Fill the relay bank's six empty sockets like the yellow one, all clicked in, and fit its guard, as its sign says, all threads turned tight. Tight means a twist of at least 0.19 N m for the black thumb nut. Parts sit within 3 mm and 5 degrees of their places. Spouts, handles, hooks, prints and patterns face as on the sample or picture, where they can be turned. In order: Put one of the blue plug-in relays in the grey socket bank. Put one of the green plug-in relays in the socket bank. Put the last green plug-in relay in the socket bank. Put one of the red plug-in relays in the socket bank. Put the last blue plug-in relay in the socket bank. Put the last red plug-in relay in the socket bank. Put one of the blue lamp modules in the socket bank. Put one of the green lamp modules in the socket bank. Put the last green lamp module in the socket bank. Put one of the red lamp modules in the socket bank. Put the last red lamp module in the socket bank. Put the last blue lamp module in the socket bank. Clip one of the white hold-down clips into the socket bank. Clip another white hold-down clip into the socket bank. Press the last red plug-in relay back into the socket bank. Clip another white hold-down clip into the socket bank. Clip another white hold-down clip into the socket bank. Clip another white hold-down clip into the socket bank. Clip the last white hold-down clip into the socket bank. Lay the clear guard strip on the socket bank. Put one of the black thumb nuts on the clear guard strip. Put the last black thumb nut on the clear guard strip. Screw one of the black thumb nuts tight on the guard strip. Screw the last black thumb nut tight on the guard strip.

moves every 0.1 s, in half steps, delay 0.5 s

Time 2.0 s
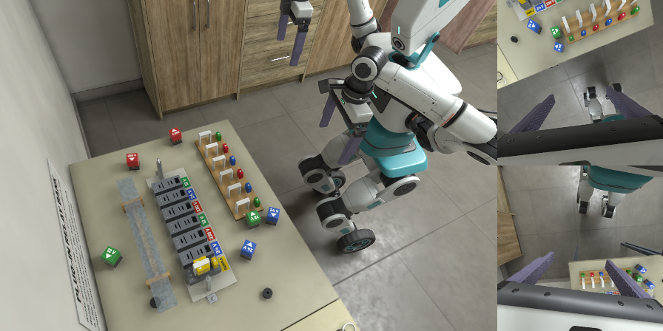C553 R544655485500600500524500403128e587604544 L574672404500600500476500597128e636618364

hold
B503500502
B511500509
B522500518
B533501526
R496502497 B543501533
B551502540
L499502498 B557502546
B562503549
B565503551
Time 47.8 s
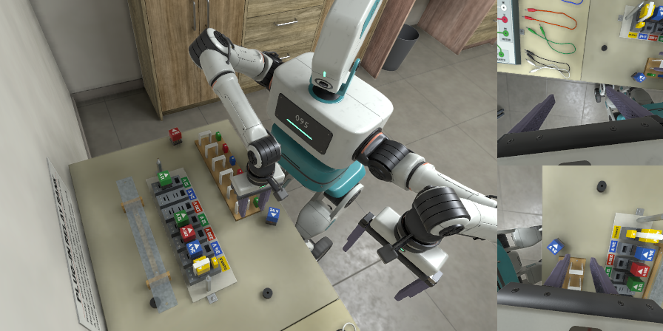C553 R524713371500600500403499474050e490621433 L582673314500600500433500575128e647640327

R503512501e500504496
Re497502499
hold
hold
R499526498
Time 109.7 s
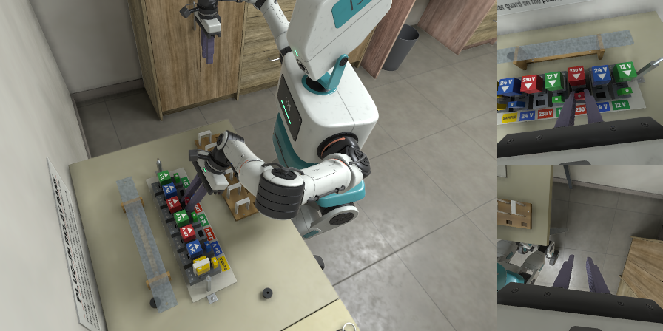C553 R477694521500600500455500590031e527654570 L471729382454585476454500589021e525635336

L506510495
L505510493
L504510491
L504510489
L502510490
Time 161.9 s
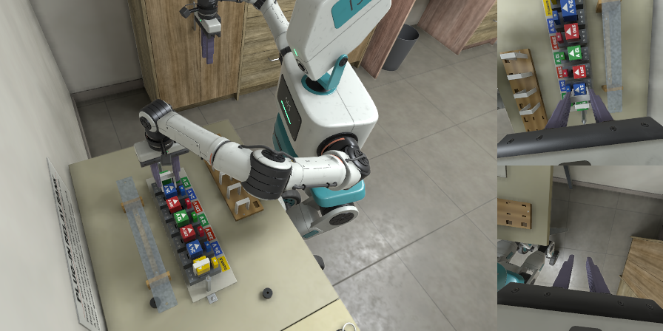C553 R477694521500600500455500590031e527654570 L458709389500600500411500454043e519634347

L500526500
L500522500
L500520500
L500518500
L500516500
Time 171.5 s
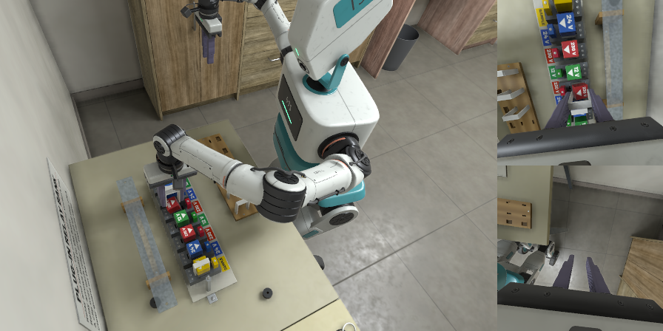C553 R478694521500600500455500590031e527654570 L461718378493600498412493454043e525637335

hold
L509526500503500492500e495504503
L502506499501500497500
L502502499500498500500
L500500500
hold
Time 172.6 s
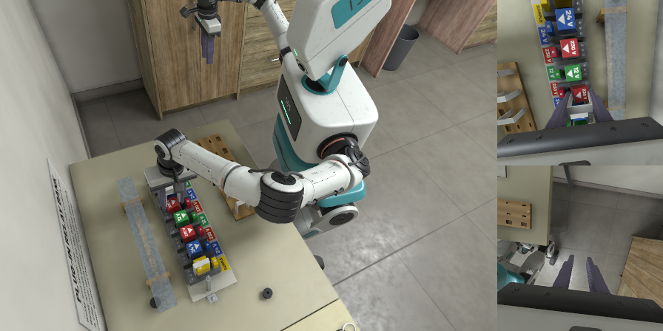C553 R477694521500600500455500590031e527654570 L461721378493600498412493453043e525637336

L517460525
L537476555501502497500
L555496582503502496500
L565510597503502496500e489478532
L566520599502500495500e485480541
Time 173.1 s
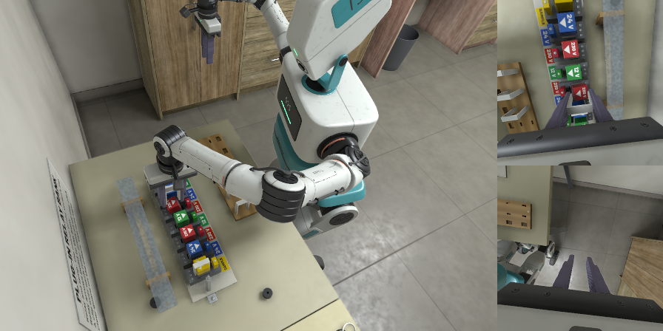C553 R477694520500600500455500590031e527654570 L462715379493600498412493453043e526635336

L566528599504500494500e480488544
L567534596
L565542593504502495500
L559554585504502495500
L542564564
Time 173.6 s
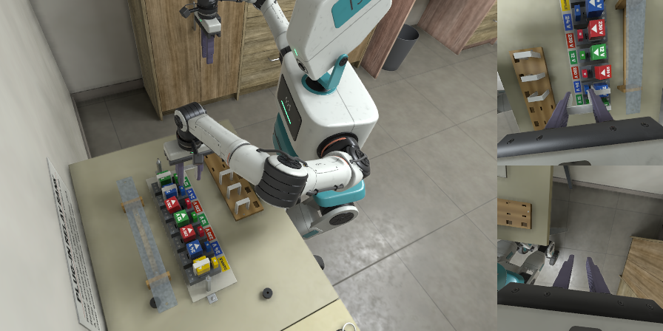C553 R477694521500600500455500590031e527654570 L476714400496600499411496454043e524629343

L527566540
L514550518502500499500
L503526505
L498510501
hold
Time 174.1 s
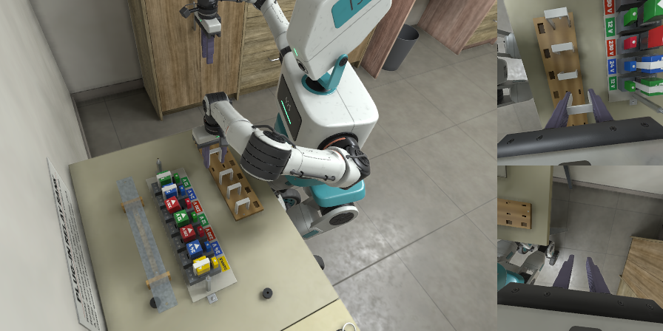C553 R477694521500600500455500590031e527654570 L492727423499600501411500454043e517630358

hold
hold
hold
L500504500
L500508500
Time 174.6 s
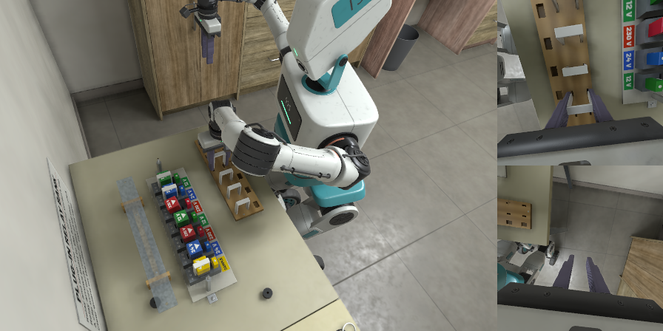C553 R477694521500600500455500590031e527654570 L494735426499600502411500454043e514633360

L500508500
L500506500
hold
L500502500500500500510
L500500500500500500503
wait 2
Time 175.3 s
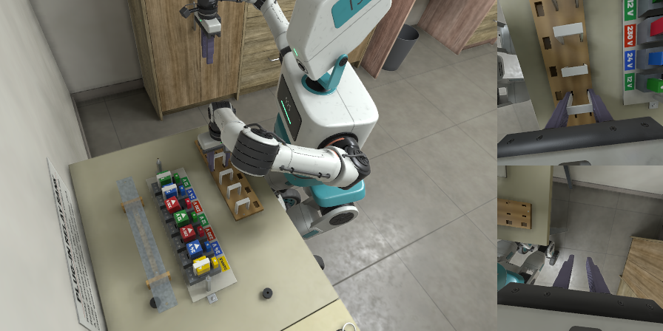C553 R477694521500600500455500590031e527654570 L494736426499600502411500454043e513634361

hold
hold
hold
hold
L500472500500500500512e512482496
L500440500e520470487
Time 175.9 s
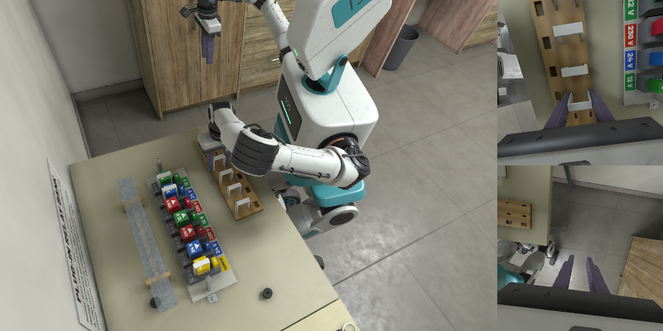C553 R477694521500600500455500590031e527654570 L494736426499600502411500454046e513634361

L502412499e528464484
L496402493e530464480
L478416471502500495490e527480466
L458440440503500492500e519502450
L441462415504500491500
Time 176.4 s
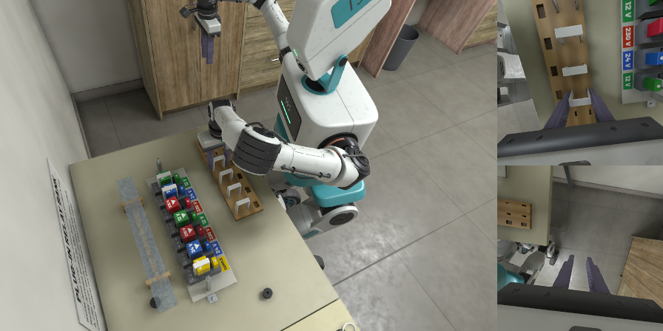C553 R477694521500600500455500590031e527654570 L494730426499600502411500454047e516630360

L432476402505500488500
L430486397504500487500
L429492395504502487500
L427498396504502489500
L430504397504500489500
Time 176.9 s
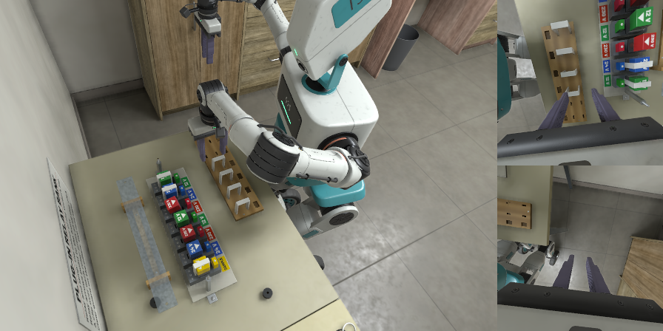C553 R477694521500600500455500589031e527654570 L485710414504600505411505455048e522628348

L440518409502500490500
L453530430502500495500
L474530462499500498500
L492524488
L501514502e501496502
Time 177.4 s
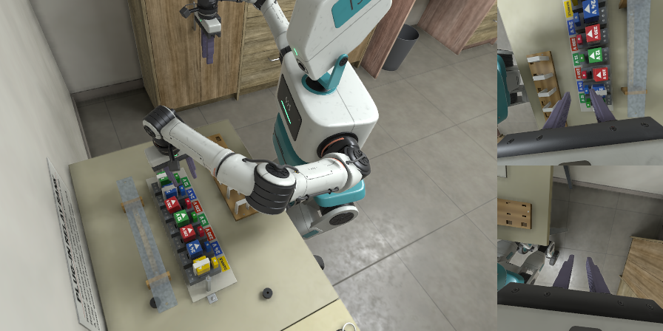C553 R477694521500600500455500590031e528654570 L466708386516598511412519456048e520639340

hold
hold
hold
hold
L504522503
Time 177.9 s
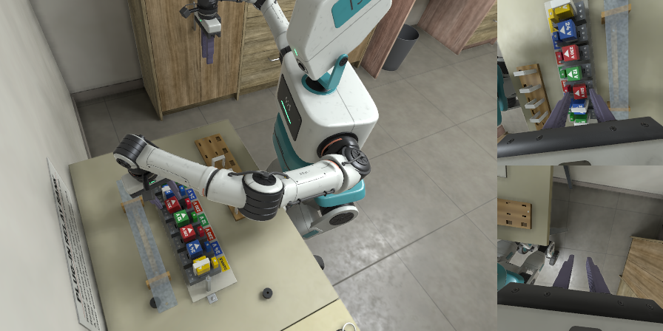C553 R477694521500600500455500590031e527654570 L460714376520597511413523456048e517644341

L507542505
L509542504
L506530504
L504516503
hold
L500500500
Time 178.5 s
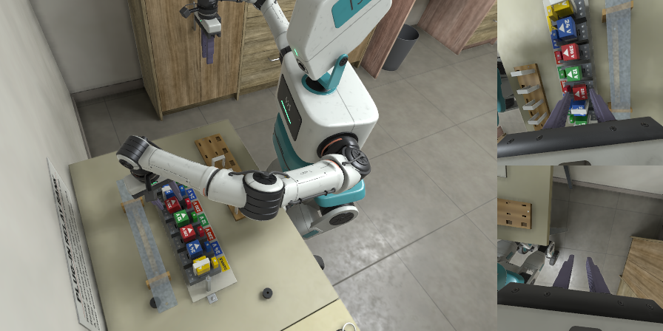C553 R477694521500600500455500590031e527654570 L461719376519598511413522456048e517645340

L500500500500500500476
hold
hold
hold
hold
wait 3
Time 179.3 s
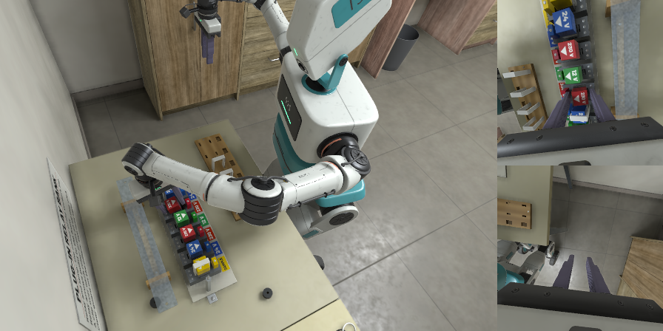C553 R477694521500600500455500590031e527654570 L462723377519598511413522456048e517647340

L499474498496500509500
L499452498490500516500
L505454502486500525500
L512490505484500526500
L509510504490500516500
L504514503
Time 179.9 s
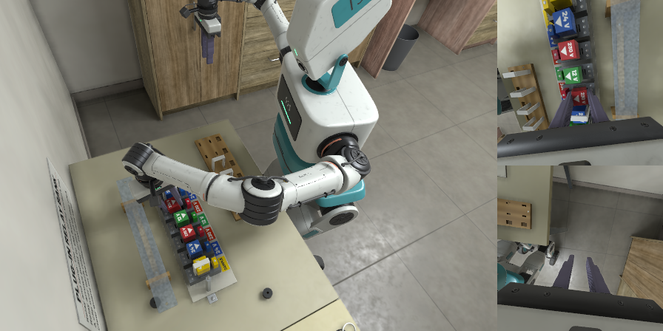C553 R477694520500600500455500590031e528654570 L462722377517598510413519456034e518646339

hold
L500504500
hold
hold
hold
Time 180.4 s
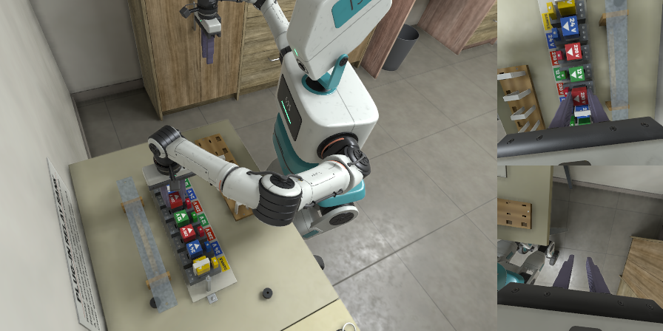C553 R477694521500600500455500590031e527654570 L464718378500600500411500455034e524639335

L500506500503500501500
L500512500
L500516500e500502500
L500516500e499498503
L501514502
L500514500
L500522500
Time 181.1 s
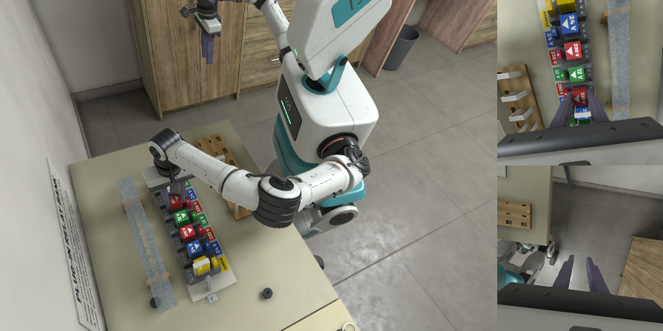C553 R477694520500600500455500590031e527654570 L464720378500600501411501455034e524640334

L500530500502500499500
L500538500
L500542500
L500542500
hold
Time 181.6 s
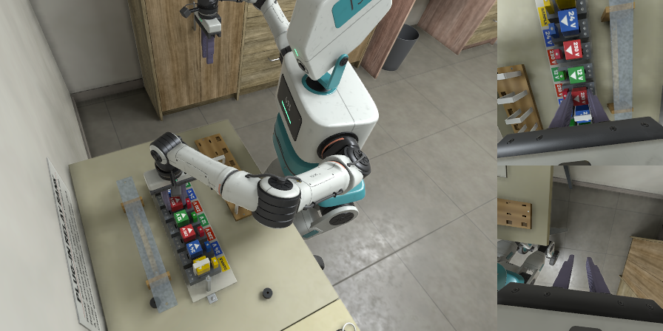C553 R478694521500600500455500589031e527654570 L464722378500600501411500455034e524640335

hold
L502516499
L502500499501500497510
L502498499
L502496499
hold
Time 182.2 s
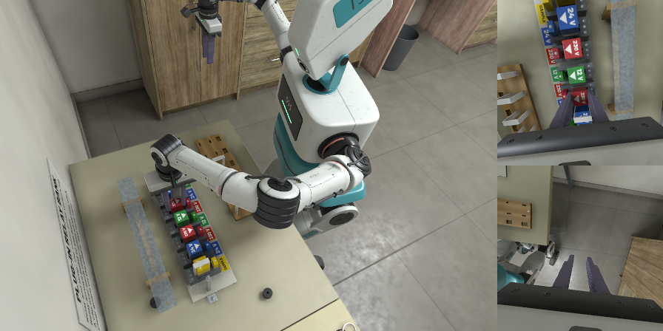C553 R478694521500600500455500589031e527654570 L464724378499600502411500455034e524641335

hold
hold
L500476500
L502450504500500500513
L514440522
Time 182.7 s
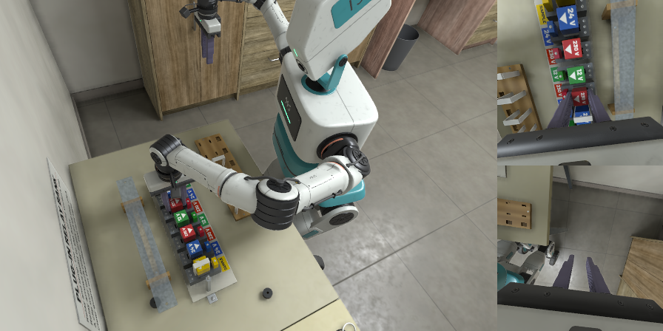C553 R477694521500600500455500590031e527654570 L464723378500600502411501455044e524641334

L530448545
L546466573498500501500
L561482594e498464535
L567494605e492464542
L570500606499500498500
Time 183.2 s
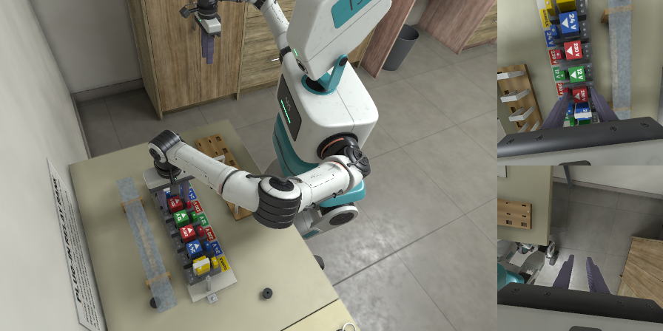C553 R477694520500600500455500589031e527654570 L464716379500600502411501454057e525637335

L569508604
L565516602
L555528586
L542538566
L523536536
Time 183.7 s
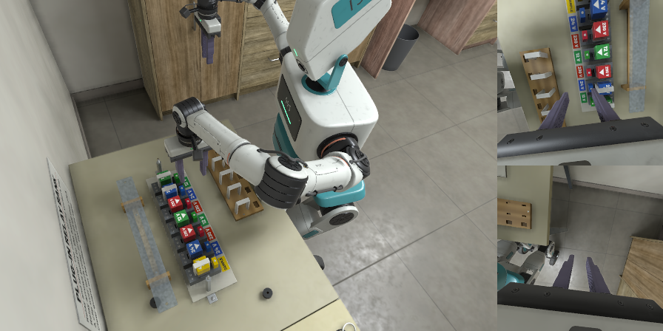C553 R477694521500600500455500590031e527653570 L479710402500600501411500454057e524628345

L508524512
L501512502500500500500
hold
hold
L499500498
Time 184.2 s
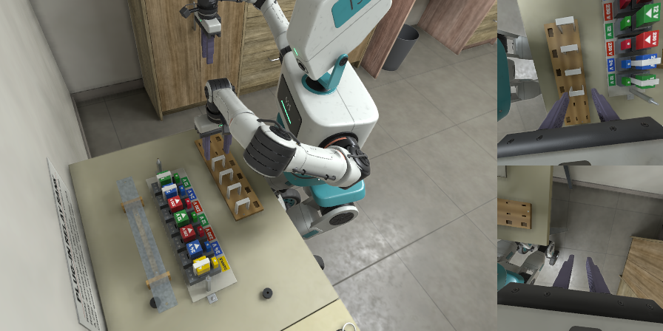C553 R477694521500600500455500590031e527653570 L494717424500600500411500455057e519626358

hold
hold
hold
L499524498e496504506
L499544498500498500500
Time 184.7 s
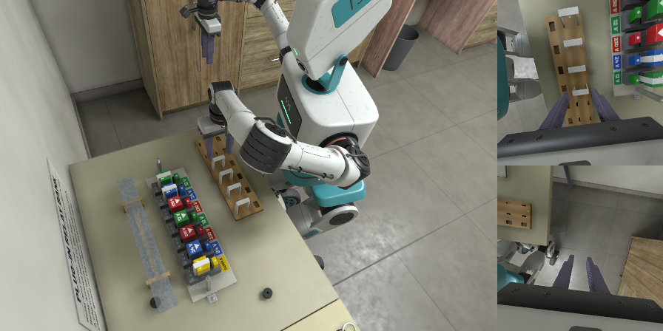C553 R477694521500600500455500590031e527654570 L494719425500600500411500454057e518627358

L499544498
L500532500
L500518500
L500506500
hold
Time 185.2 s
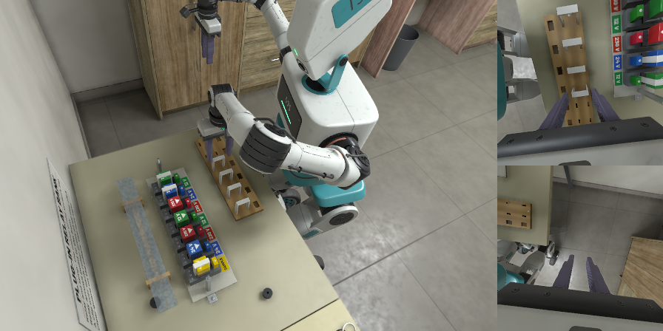C553 R477694521500600500455500590031e527654570 L494724425500600500411500454057e517628359

L500500500500500500476
hold
hold
hold
hold
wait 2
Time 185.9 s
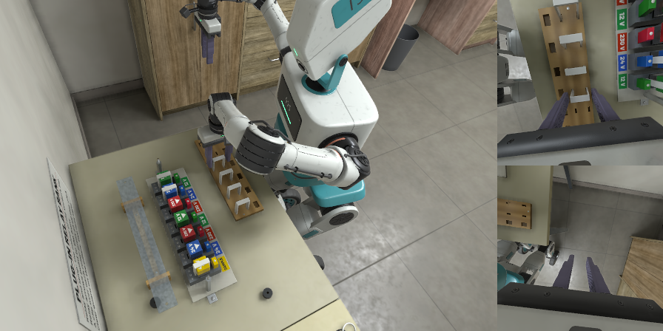C553 R477694521500600500455500590031e527654570 L494728425500600500411500454057e516630360

hold
L500484500
L497466495
L485448474
L467438449
L451438426
L441444411
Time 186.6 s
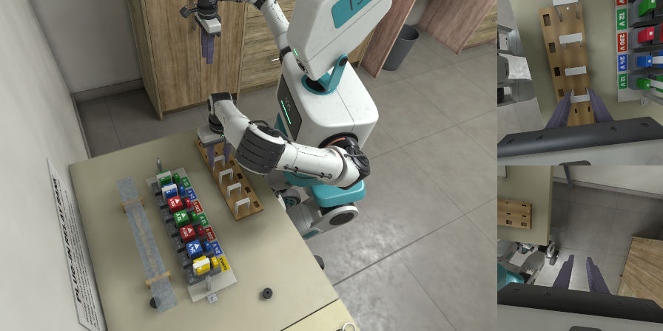C553 R477694521500600500455500590031e527654570 L494728425500600500411500454043e516630359

L438452404e528502450
L438458399e524504459
L435462398498502501500e518510464
L435470398e511514472
L444488412e503516480
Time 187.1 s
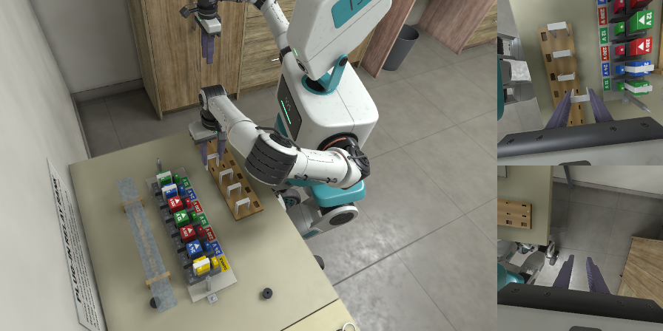C553 R477694521500600500455500590031e527654570 L485713412500600501411500454043e523628347

L456506431e498518487
L474518462
L491520487
hold
L501502502
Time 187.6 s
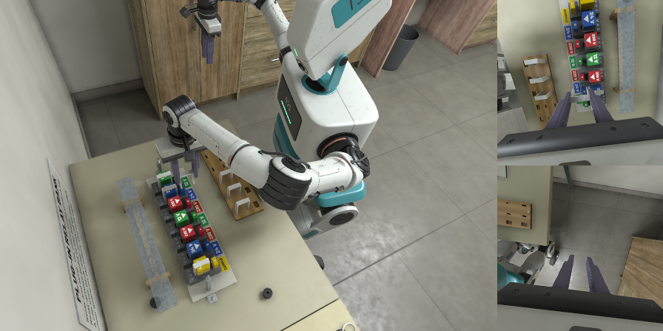C553 R477694520500600500455500590031e527654570 L468703385500600501411501454043e527631337

hold
hold
hold
L498506501
L498510501
